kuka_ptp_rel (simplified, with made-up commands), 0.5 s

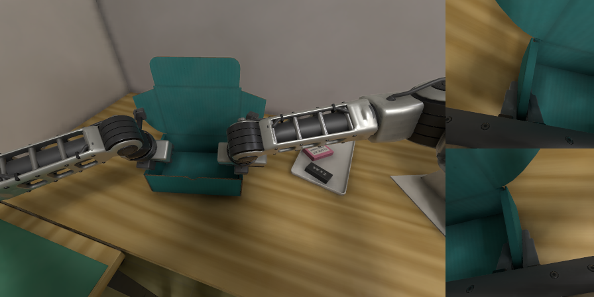R joints 88 27 -105 112 50 -81 101, 472 -80 857, 52 -8 -85, -15 -99 1, 9. L joints 63 44 -73 113 44 -77 59, 502 148 856, 52 -7 -85, -14 -99 0, 9. Torso joints 363. Base. Head -4 43. Camera 123 -6 1242, 73 -5 -68, -7 -100 0

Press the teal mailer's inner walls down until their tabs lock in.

R: PTP_REL {A1 0.03, A2 4.23, A3 -0.47, A4 -2.61, A5 -0.23, A6 7.19, A7 -9.26}
R: GRIP(6.9)
L: PTP_REL {A1 0.17, A2 -4.90, A3 -0.27, A4 -3.22, A5 -2.57, A6 -3.10, A7 4.68}
L: GRIP(6.6)
